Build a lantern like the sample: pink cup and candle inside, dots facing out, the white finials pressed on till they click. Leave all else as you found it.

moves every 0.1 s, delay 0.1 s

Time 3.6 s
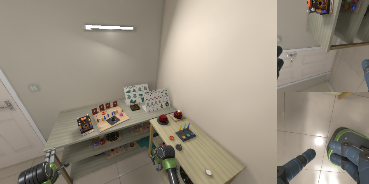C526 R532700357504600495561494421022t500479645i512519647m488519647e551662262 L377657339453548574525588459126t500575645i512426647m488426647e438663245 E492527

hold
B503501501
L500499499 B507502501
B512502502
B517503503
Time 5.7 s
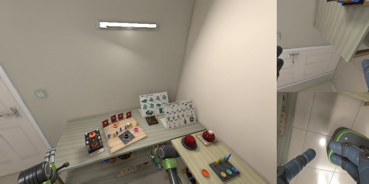C526 R532700357504600495561493421022t500479645i512519647m488519647e550663266 L377657340453548574525588459126t500575645i512426647m488426647e437663248 E492527

B565514513
B565514513
B564514513
B563514513
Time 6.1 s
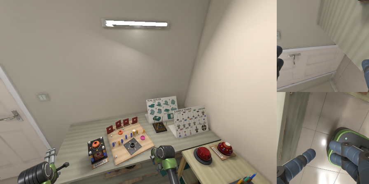C526 R532700357504600495561494421022t500479645i512519647m488519647e550663266 L377657339453548574525588459126t500575645i512426647m488426647e436663248 E492527

L501499498501500500500 B561514513
B560514512
B558513512
B556513511
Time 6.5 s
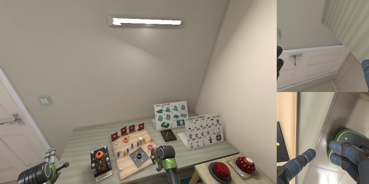C526 R532700357504600495561493421022t500479645i512519647m488519647e551662262 L378657339453548574525588460126t500575645i512426647m488426647e438663244 E492527

L500499499 B554512511
B551511510
B548510510
B544510509
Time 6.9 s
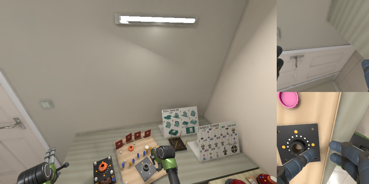C526 R532700357504600495561493421022t500479645i512519647m488519647e551663265 L377657339453547574525588460126t500575645i512426647m488426647e437663246 E492527

B540509508
B536508508
B532507507
B528506506
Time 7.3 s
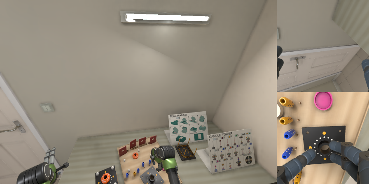C526 R532700356504600495561493421022t500479645i512519647m488519647e552662262 L377657339453547574525588460126t500575645i512426647m488426647e438663244 E492527

B524505504
B519504504
B514503503
B509502502
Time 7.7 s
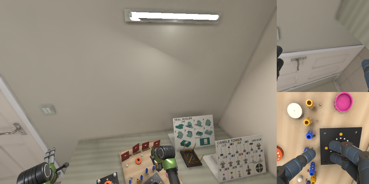C526 R532700356504600495561493421022t500479645i512519647m488519647e552662261 L377657339453547574525588460126t500575645i512426647m488426647e438663244 E492527

B505501501
hold
hold
hold
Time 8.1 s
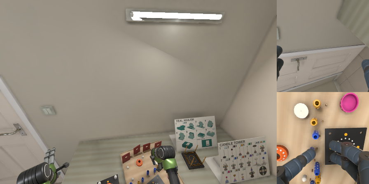C526 R532700357504600495561493421022t500479645i512519647m488519647e552663262 L377657339453547574525588460126t500575645i512426647m488426647e438663244 E492527

hold
hold
E496504
E476522
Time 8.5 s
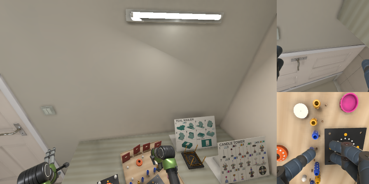C526 R532700357504600495561493421022t500479645i512519647m488519647e551663262 L377657339453547574525588460126t500575645i512426647m488426647e438663245 E492527

E445551
E414580
E398596
E402593
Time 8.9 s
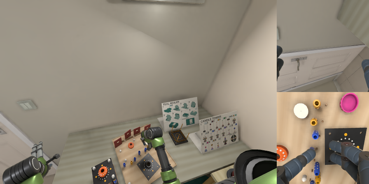C535 R509697363505600496574493433022t500479645i512519647m488519647e545660273 L360654317440547565532588465126t500575645i512426647m488426647e437660235 E482537

E426570
hold
hold
hold
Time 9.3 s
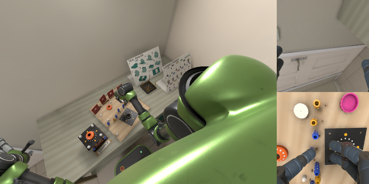C555 R464692363506600498593493463022t500479645i512519647m488519647e529655291 L340649269422547540542588478126t500575645i512426647m488426647e440655218 E462556

hold
hold
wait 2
R497506504500503500500
R494513508500506500500
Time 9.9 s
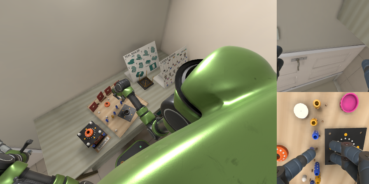C556 R462692362506600498593493465022t500479645i512519647m488519647e528655292 L339649266421547539543588479126t500575645i512426647m488426647e441655217 E460557

R492519509500506500500
R494521507500505500500
R497519504
R499516501
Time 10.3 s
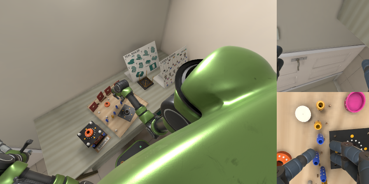C556 R459698365506600497591493459022t500479645i512519647m488519647e526654294 L339649266421547539543588479126t500575645i512426647m488426647e441655217 E460557

R500510500501501501500
R501504499
hold
R501499499500500500500
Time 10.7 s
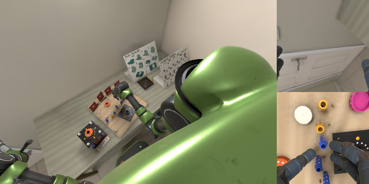C556 R459702366505600497590494457022t500479645i512519647m488519647e526655293 L339649266421547539543588479126t500575645i512426647m488426647e441655217 E460557

hold
R501501500
R501509500
R501518500
R500521500
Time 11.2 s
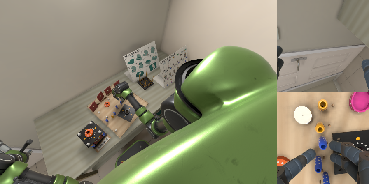C556 R459702366506600497590494457022t500479645i512519647m488519647e527655293 L339649266421547539543588479126t500575645i512426647m488426647e441655217 E460557

R500519499
R500512499
hold
hold
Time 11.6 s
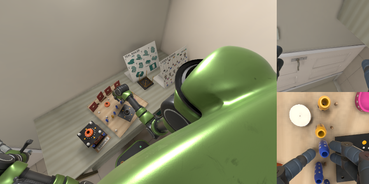C556 R459709366506600497590494457022t500479645i512519647m488519647e527655293 L339649266421547539543588479126t500575645i512426647m488426647e441655217 E460557

hold
Rt500504500i500495500m500495500
R501500500
R501501500t500505500i500494500m500494500
Rt500505500i500494500m500494500
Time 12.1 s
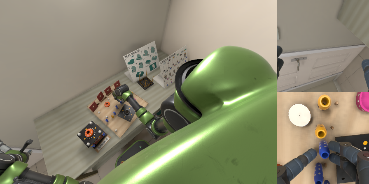C556 R459710366506600497590494457017t500482645i512516647m488516647e527655293 L339649266421547539543588479126t500575645i512426647m488426647e441655217 E460557

Rt500505500i500494500m500494500
R501497499t500499500i500494500m500494500
R501490499t500502499i500498499m500498499
R501479500t500506498i500497498m500496498
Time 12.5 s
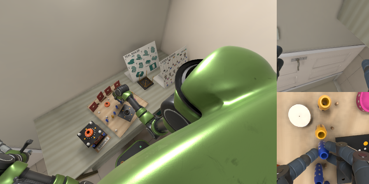C556 R459710366506600497590494457009t500485646i512511648m488511648e527655293 L339649266421547539543588479126t500575645i512426647m488426647e441655217 E460557

R503465503500502500500t500511496i500496497m500495497
R507453508500504500500i500495497
R514448518500507499500i500493497m500493497
R522450528500509499500
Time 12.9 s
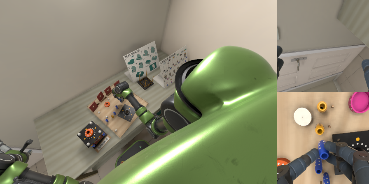C556 R460700367505600497589494456008t500486645i512511647m488511647e526654294 L339649266421547539543588479126t500575645i512426647m488426647e441655217 E460557

R529458537499511499500
R534466543499512500500
R538475548500513500500
R540481550500514499500
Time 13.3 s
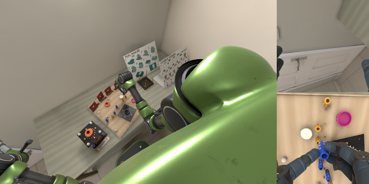C556 R467686376506600496584493447007t500487645i512511646m488511647e524653301 L339649266421547539543588479126t500575645i512426647m488426647e441655217 E460557

R540487551500514499500
R540490551500514499500
R540491551500515499500
R541491552500515499500
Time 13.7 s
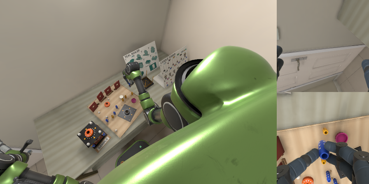C556 R482679396505600494573492432007t500487645i512511646m488511647e523650312 L339649266421547539543588479126t500575645i512426647m488426647e441655217 E460557

R541491552500515499500
R541492552501514500500
R541491551501514500500
R541491551501514500500
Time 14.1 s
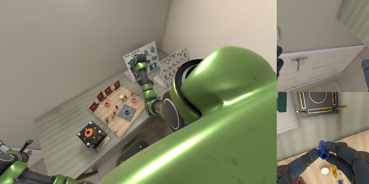C556 R495677413505600493561491421007t500487645i512511646m488511647e524645325 L339649266421547539543588479126t500575645i512426647m488426647e441655217 E460557

R541492551500514499500
R540493551500513499500
R538495548500512499500
R534498543501510500500
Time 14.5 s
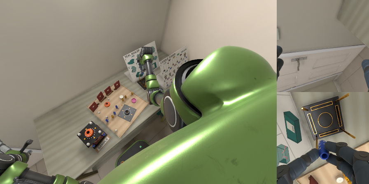C556 R511674433504600492544491411007t500487645i512511646m488511647e528637339 L339649266421547539543588479126t500575645i512426647m488426647e441655217 E460557

R526502532501508500500
R517504521501505500500
R509504510
hold
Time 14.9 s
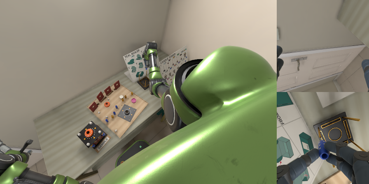C556 R521675446503600491535491407007t500487645i512511646m488511647e531628349 L339649266421547539543588479126t500575645i512426647m488426647e441655217 E460557

hold
hold
hold
hold
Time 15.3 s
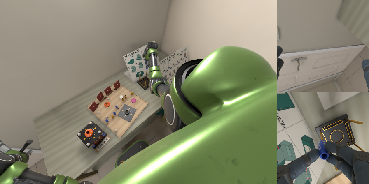C556 R522676448503600492534491406007t500487645i512511646m488511647e531627350 L339649266421547538543588479126t500575645i512426647m488426647e441655217 E460557

R499498498
hold
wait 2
R500502497501500501500
R501505496501501502500
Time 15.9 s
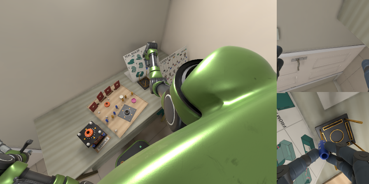C556 R521675447503600492534491406007t500487645i512511646m488511647e531628350 L339649266421547538543588479126t500575645i512426647m488426647e441655217 E460557

R502506496
R501505497500500502500
R501505498
R500507498
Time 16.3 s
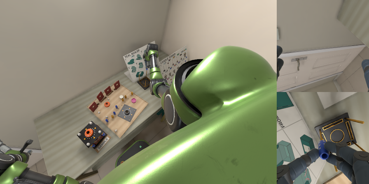C556 R522678447501600492534493406007t500487645i512511646m488511647e532629348 L339649266421547538543588479126t500575645i512426647m488426647e441655217 E460557

R500508499
R500511499
R500519499
R500528498
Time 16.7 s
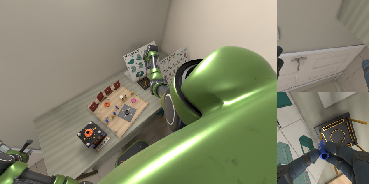C556 R522681447500600492534492406007t500487645i512511646m488511647e532629348 L339649266421547538543588479126t500575645i512426647m488426647e441655217 E460557

R500536498
R500541498
R500543498
R500541498
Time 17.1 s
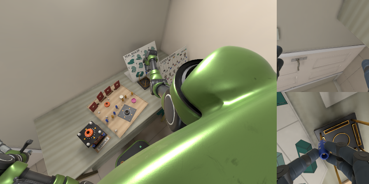C556 R522693447500600492534492406007t500486645i512511646m488511647e532629348 L339649266421547538543588479126t500575645i512426647m488426647e441655217 E460557

R500534498
R500526498
R500515498
hold
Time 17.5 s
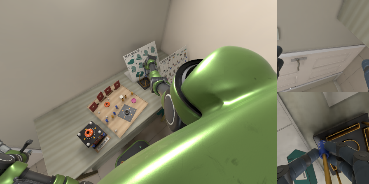C556 R522706447500600492534492406007t500486645i512511646m488511647e532626351 L339649266421547538543588479126t500575645i512426647m488426647e441655217 E460557

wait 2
Rt500506498i500495499m500494498
R500498498t500502499i500498499m500498499
R500497499t500499500i500501500m500501500
R500495499t500498500i500502500m500502500
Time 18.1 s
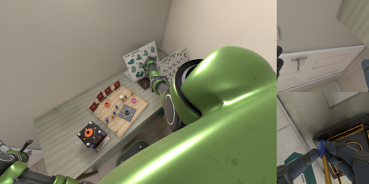C556 R522708447500600492534493406008t500486645i512511647m488511647e532626351 L339649266421547538543588479126t500575645i512426647m488426647e441655217 E460557

R500488499t500497500i500504500m500504500
R499479498t500496500i500504500m500504500
R498465496501498500500t500495500i500506500m500507500
R495454492501496500500t500497500i500505500m500505500
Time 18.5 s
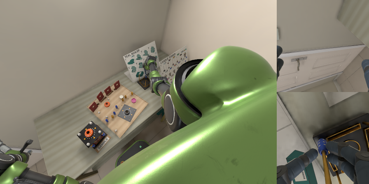C556 R522705446500600492534492406015t500482645i512514647m488515647e532627350 L339649266421547538543588479126t500575645i512426647m488426647e441655217 E460557

R489449484500493500500
R481450475500491500500
R473460465500489499500
R467471457500488499500
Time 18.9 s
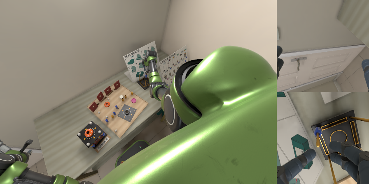C556 R518688442501600493541493409023t500479645i512519647m488519647e531633344 L339649266421547538543588479126t500575645i512426647m488426647e441655217 E460557

R463485451499487500500
R461495449499486500500
R460503449499485500500
R461507449500485500500
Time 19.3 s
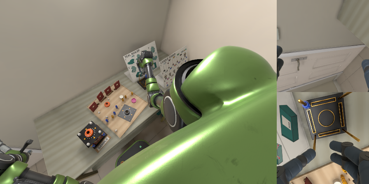C556 R508681429502600494552493415023t500479645i512519647m488519647e527641332 L339649266421547538543588479126t500575645i512426647m488426647e441655217 E460557

R461509449500485500500
R462510449500485500500
R462509450500485500500
R462510450500485500500
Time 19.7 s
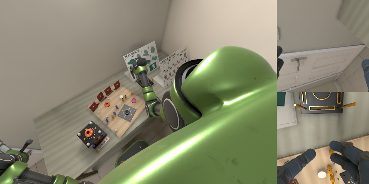C556 R492684409504600495569493428023t500479645i512519647m488519647e525648318 L339649266421547538543588479126t500575645i512426647m488426647e441655217 E460557

R462510450500485500500
R462510449499486501500
R462509450499486501500
R462510450500486501500
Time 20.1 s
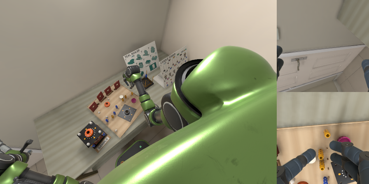C556 R478687392505600496581493441023t500479645i512519647m488519647e524652307 L339649266421547538543588479126t500575645i512426647m488426647e441655217 E460557

R462510450500486500500
R462511450500486500500
R462512450500486500500
R463515452500487501500
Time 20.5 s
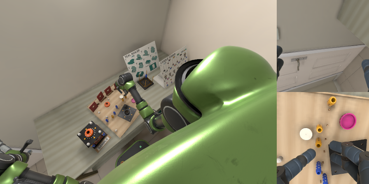C556 R465691374506600497590493456023t500479645i512519647m488519647e524654298 L339649266421547538543588479126t500575645i512426647m488426647e441655217 E460557

R467518455500488501500
R472520462500490501500
R481520473500493500500
R488517484500496501500
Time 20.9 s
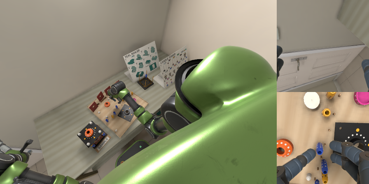C556 R452697358506600499595494470023t500479645i512519647m488519647e525654293 L339649266421547538543588479126t500575645i512426647m488426647e441655217 E460557

R495511493499498501500
hold
hold
hold
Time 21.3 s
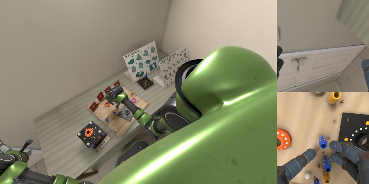C556 R449702354506600498596494474023t500479645i512519647m488519647e525655292 L339649266421547539543588479126t500575645i512426647m488426647e441655217 E460557

hold
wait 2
R502500500
hold
hold
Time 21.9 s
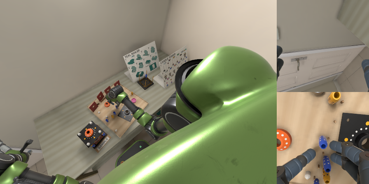C556 R449702355506600498596494474023t500479645i512519647m488519647e525655292 L339649266421547539543588479126t500575645i512426647m488426647e441655217 E460557

hold
R501509500501500500500
R501518500
R501522499
R501519499
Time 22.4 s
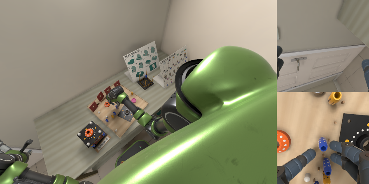C556 R449705355506600499596494474023t500479645i512519647m488519647e526655292 L339649266421547539543588479126t500575645i512426647m488426647e441655217 E460557

R501512499
hold
hold
hold
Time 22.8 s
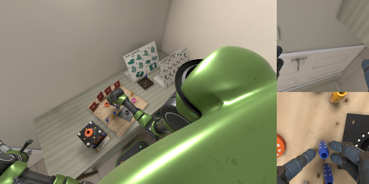C556 R449710355506600499596494474023t500479645i512519647m488519647e526655291 L339649266421547539543588479126t500575645i512426647m488426647e441655217 E460557

Rt500504500i500496500m500495500
R500500500i500495500m500494500
Rt500505500i500495500
R500501500t500505500i500495500m500494500
Rt500505500i500495500m500494500
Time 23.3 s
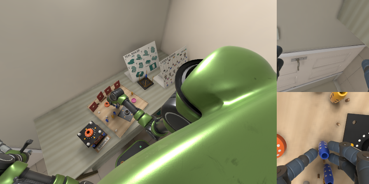C556 R449710355506600499596494474014t500483645i512515647m488515647e526655292 L339649266421547539543588479126t500575645i512426647m488426647e441655217 E460557

R501498499t500505500i500495500m500494500
R501490499t500501500i500499500m500498499
R503481501t500504498i500497498m500496498
R510473507t500508496i500495497m500494496
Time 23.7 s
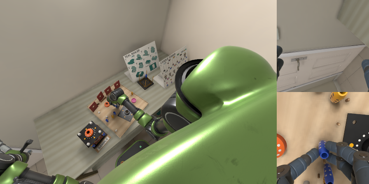C556 R449710355506600499596494474009t500486646i512512647m488512648e526655292 L339649266421547539543588479126t500575645i512426647m488426647e441655217 E460557

R519470515t500509496i500494497m500493497
R530470524m500493497
R539471531500500499500i500494498m500492497
R545474536
